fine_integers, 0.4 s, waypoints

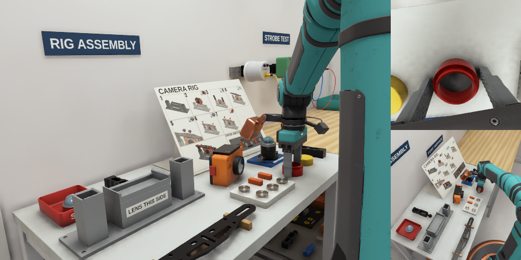R 434 -398 15, 0 0 -100, -24 97 0, 68. Camera -36 334 323, 76 -61 -21, -63 -77 -5
43357,-39849,1547,-3852,31146,28,6798

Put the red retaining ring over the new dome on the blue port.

43377,-39838,1505,-3855,31158,51,4753
